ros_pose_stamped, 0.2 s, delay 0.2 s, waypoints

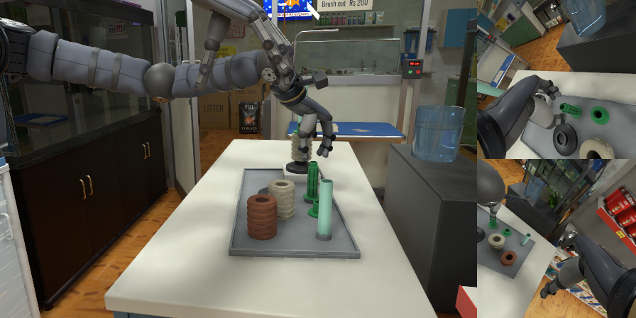R 588 -4 303, 0 0 -100, 100 0 0, 96, tips 15 -12 123, 21 106 124, 4 106 125, -13 107 122, -28 104 102. L 727 258 126, 0 0 -100, -77 -64 0, 38, tips 15 -21 125, 24 -73 126, 6 -74 125, -10 -40 67, -22 -39 60. Camera 630 -510 337, -9 95 -28, 100 9 -2
right_pose: {position: {x: 0.5879, y: -0.0039, z: 0.3027}, orientation: {x: -0.707, y: -0.707, z: 0.000, w: 0.000}}
right_gripper: {position: 0.0960}
right_thumb: {thumb_x: 0.0149, thumb_y: -0.0120, thumb_z: 0.1231}
right_index: {index_x: 0.0211, index_y: 0.1056, index_z: 0.1242}
right_middle: {middle_x: 0.0039, middle_y: 0.1063, middle_z: 0.1253}
right_ring: {ring_x: -0.0126, ring_y: 0.1067, ring_z: 0.1216}
right_little: {little_x: -0.0282, little_y: 0.1043, little_z: 0.1022}
left_pose: {position: {x: 0.7266, y: 0.2583, z: 0.1258}, orientation: {x: -0.906, y: 0.422, z: 0.001, w: 0.002}}
left_gripper: {position: 0.0377}
left_thumb: {thumb_x: 0.0147, thumb_y: -0.0205, thumb_z: 0.1245}
left_index: {index_x: 0.0241, index_y: -0.0728, index_z: 0.1259}
left_middle: {middle_x: 0.0060, middle_y: -0.0737, middle_z: 0.1252}
left_ring: {ring_x: -0.0098, ring_y: -0.0401, ring_z: 0.0665}
left_little: {little_x: -0.0215, little_y: -0.0387, little_z: 0.0595}

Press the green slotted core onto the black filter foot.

right_pose: {position: {x: 0.5875, y: -0.0039, z: 0.3029}, orientation: {x: -0.707, y: -0.707, z: 0.000, w: 0.000}}
left_pose: {position: {x: 0.7264, y: 0.2602, z: 0.0938}, orientation: {x: -0.906, y: 0.422, z: -0.001, w: 0.002}}
left_gripper: {position: 0.0196}
left_thumb: {thumb_x: 0.0147, thumb_y: -0.0293, thumb_z: 0.1245}
left_index: {index_x: 0.0241, index_y: -0.0609, index_z: 0.1259}
left_middle: {middle_x: 0.0060, middle_y: -0.0648, middle_z: 0.1253}
left_ring: {ring_x: -0.0098, ring_y: -0.0401, ring_z: 0.0666}
left_little: {little_x: -0.0213, little_y: -0.0386, little_z: 0.0595}
